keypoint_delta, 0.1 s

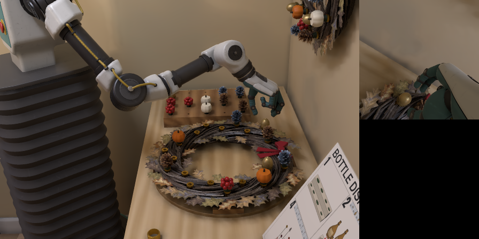R 226 622 1181, 1 100 0, 99 -1 -12, 39, tips 15 20 124, 24 74 126, 6 74 126, -10 40 65, -22 40 59. Base. Camera 721, -3 47 88, 100 6 0

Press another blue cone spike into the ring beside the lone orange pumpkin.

R493502563504500500495500501t500499500i500500500m500500500r500500500l500500500 B500500500
